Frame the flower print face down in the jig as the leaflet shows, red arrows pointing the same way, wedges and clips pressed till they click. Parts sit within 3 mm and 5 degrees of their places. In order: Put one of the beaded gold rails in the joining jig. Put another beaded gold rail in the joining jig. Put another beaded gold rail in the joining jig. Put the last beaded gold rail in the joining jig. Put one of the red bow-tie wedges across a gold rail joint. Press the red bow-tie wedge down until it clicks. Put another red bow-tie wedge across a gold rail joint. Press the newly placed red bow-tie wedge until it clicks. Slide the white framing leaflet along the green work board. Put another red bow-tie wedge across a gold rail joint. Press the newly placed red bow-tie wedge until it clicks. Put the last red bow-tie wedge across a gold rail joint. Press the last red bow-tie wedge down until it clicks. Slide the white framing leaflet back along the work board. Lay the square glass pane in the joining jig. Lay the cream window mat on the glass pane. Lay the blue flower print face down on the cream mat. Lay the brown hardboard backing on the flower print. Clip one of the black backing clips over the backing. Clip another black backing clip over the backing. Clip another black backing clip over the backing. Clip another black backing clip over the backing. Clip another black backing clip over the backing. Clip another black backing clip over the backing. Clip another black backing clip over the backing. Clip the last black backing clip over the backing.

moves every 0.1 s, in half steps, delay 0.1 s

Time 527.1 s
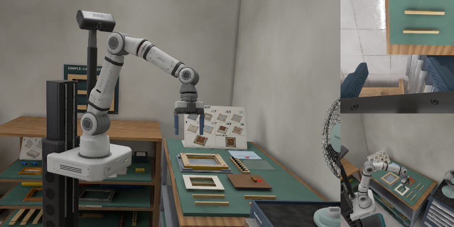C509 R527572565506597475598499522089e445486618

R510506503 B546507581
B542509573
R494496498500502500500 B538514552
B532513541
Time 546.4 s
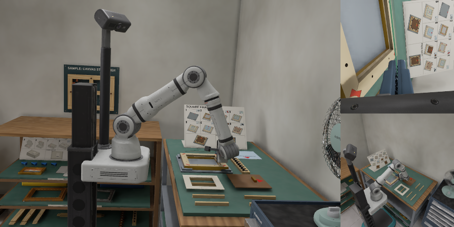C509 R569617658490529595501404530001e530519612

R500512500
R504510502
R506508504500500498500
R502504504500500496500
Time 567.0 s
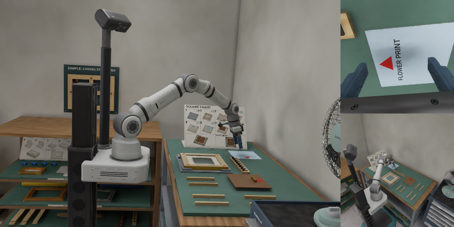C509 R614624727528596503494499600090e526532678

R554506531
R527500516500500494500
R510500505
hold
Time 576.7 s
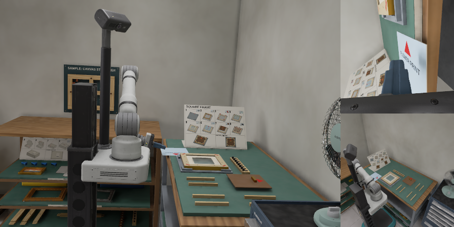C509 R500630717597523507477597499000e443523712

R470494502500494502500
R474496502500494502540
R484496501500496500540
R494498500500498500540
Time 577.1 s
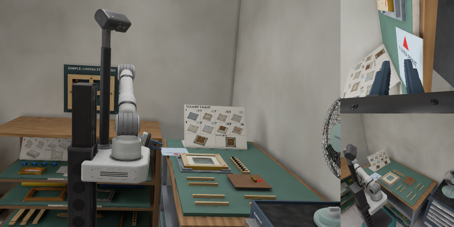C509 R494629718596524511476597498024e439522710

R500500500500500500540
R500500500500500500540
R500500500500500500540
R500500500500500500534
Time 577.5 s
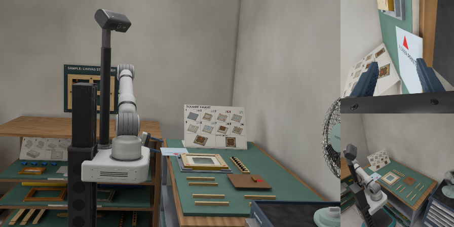C509 R494629718596524512476597498060e438522710

hold
hold
hold
R502500500
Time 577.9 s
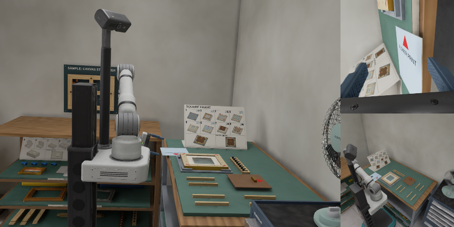C509 R494629718596524512476597498090e438522710

R510502501
R518506501
R522506503
R522502503
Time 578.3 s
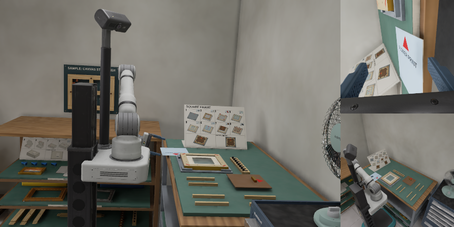C509 R496630718596524511476597498090e440522711

R522500501
R520500501
R514500501
R504500500500500500460
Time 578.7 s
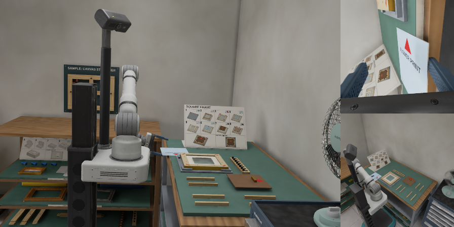C509 R501630719596524511476597498090e444523712

R500500500500500500460
R500500500500500500460
R500500500500500500460
R500500500500500500460
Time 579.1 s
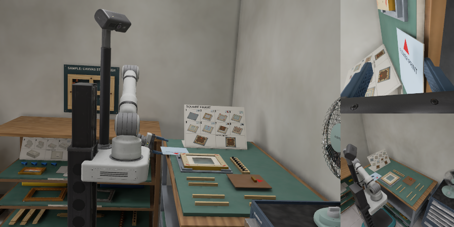C509 R501630719596524511476597498070e445523712

R500500500500500500460
R500500500500500500460
R500500500500500500460
R500498500500500500461
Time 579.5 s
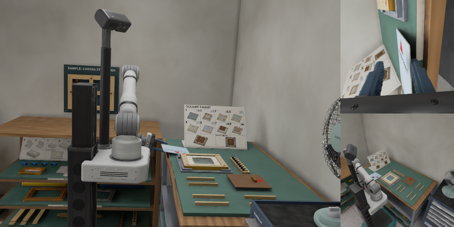C509 R501630719596524511476597498034e445523712

hold
R500500500
hold
hold
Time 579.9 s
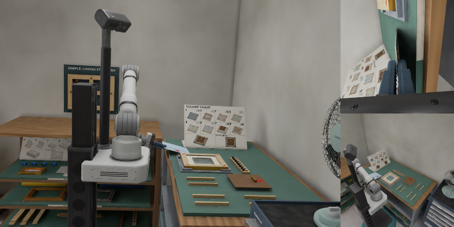C509 R501630719596524511476597498001e445523712

hold
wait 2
R500478500
R504454496
R519432481
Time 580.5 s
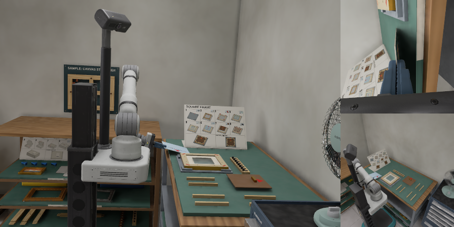C509 R501629719596524511476597498000e445521711

R532428468500506500500
R532448464500530500500
R520476465500558500500
R514494467500574500500
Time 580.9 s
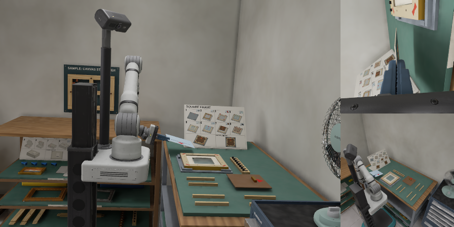C509 R506616713597525504475597500000e450509700

R517498461500578500500
R523498453500578500500
R525500450500576500500
R527502450500576500500
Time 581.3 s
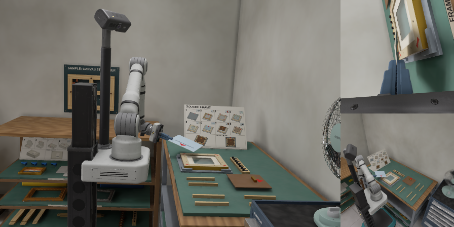C509 R510615705585525453478597513000e458512703

R525500450500576500500
R523500451502576500500
R523500453502576500500
R521500457500576500500
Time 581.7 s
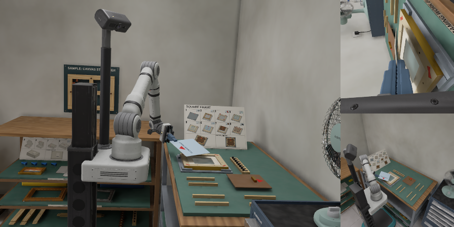C509 R515615695548526416487597523000e475516704

R521500459500576500500
R521500461500576500500
R520500463500576500500
R520500467500576500500
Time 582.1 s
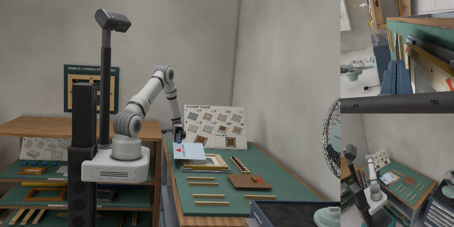C509 R519615687497527404501596527000e495521699

R520500469500576498500
R522500471500576498500
R522500473500576498500
R524500475500576500500
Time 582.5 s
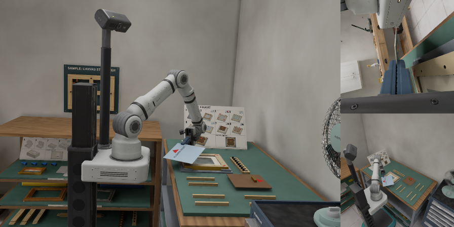C509 R524615680447527420516596523000e514526688

R525500478500576500500
R529500480502576498500
R529500480500576498500
R531500482500576500500
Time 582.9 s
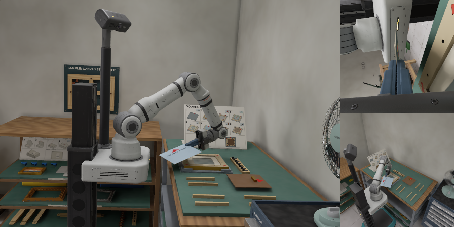C509 R529615676413528459525596512000e528528671

R535500482500576500500
R539500482500576498500
R541500483500576498500
R541500483500576498500
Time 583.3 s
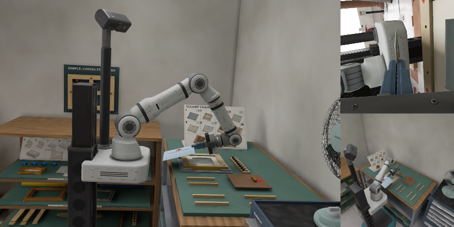C509 R537615672405529511528596497000e535527651

R545500481498576500500
R547500479498576500500
R550500477500576498500
R552500475500576498500
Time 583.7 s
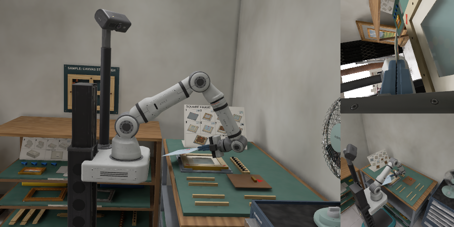C509 R546616668424529559523596482000e535524632

R554500475498576500500
R554500473498574500500
R550500473498570500500
R540500476498556500500
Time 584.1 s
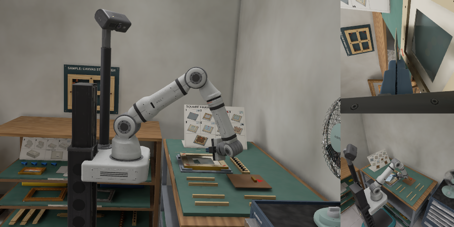C509 R558616663466530589511595472000e530518618

R529500482498538500500
R515500491500520500500
hold
hold
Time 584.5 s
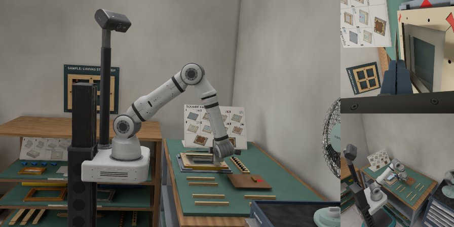C509 R564616659494531595502595469000e526515612

R500498502
hold
hold
hold
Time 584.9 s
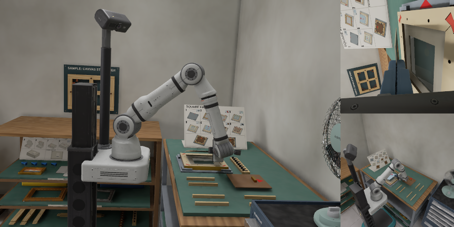C509 R564616659494531595502595469000e526515612

R500498502
hold
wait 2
R506510496500500502500
R512522495502500506500
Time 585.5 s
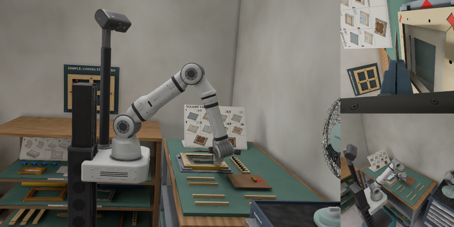C509 R564615659494531595502595470000e526514613

R512524497
R506518498
R504512502
R506508502
